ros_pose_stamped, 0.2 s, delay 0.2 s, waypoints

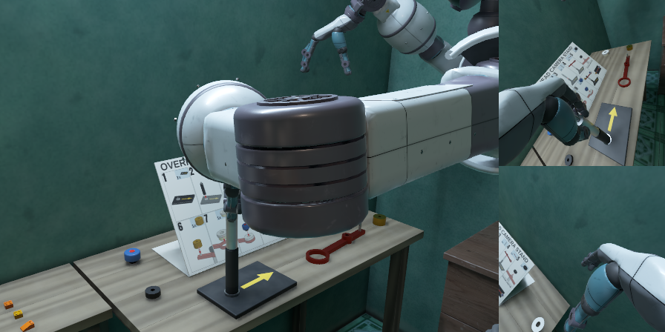R 591 -382 468, 0 0 -100, 100 0 0, 119, tips 21 -14 152, 34 130 154, 9 130 155. L 541 246 226, -1 0 -100, -49 87 0, 20, tips 21 -34 153, 34 -73 155, 9 -77 155. Camera 33 1043 627, 48 -82 -31, -86 -51 1
right_pose: {position: {x: 0.5914, y: -0.3823, z: 0.4678}, orientation: {x: -0.707, y: -0.707, z: -0.001, w: 0.001}}
right_gripper: {position: 0.1190}
right_thumb: {thumb_x: 0.0213, thumb_y: -0.0136, thumb_z: 0.1519}
right_index: {index_x: 0.0338, index_y: 0.1297, index_z: 0.1536}
right_middle: {middle_x: 0.0089, middle_y: 0.1302, middle_z: 0.1545}
left_pose: {position: {x: 0.5411, y: 0.2463, z: 0.2258}, orientation: {x: 0.251, y: -0.968, z: 0.000, w: 0.004}}
left_gripper: {position: 0.0201}
left_thumb: {thumb_x: 0.0209, thumb_y: -0.0340, thumb_z: 0.1534}
left_index: {index_x: 0.0340, index_y: -0.0725, index_z: 0.1551}
left_middle: {middle_x: 0.0086, middle_y: -0.0766, middle_z: 0.1550}

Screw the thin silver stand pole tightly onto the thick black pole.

right_pose: {position: {x: 0.5922, y: -0.3824, z: 0.4674}, orientation: {x: -0.707, y: -0.707, z: 0.000, w: 0.000}}
right_thumb: {thumb_x: 0.0212, thumb_y: -0.0135, thumb_z: 0.1519}
right_index: {index_x: 0.0330, index_y: 0.1295, index_z: 0.1536}
right_middle: {middle_x: 0.0083, middle_y: 0.1302, middle_z: 0.1545}
left_pose: {position: {x: 0.5417, y: 0.2461, z: 0.2257}, orientation: {x: -0.042, y: -0.999, z: -0.002, w: 0.003}}
left_gripper: {position: 0.0022}
left_thumb: {thumb_x: 0.0223, thumb_y: -0.0469, thumb_z: 0.1503}
left_index: {index_x: 0.0327, index_y: -0.0647, index_z: 0.1530}
left_middle: {middle_x: 0.0086, middle_y: -0.0704, middle_z: 0.1527}
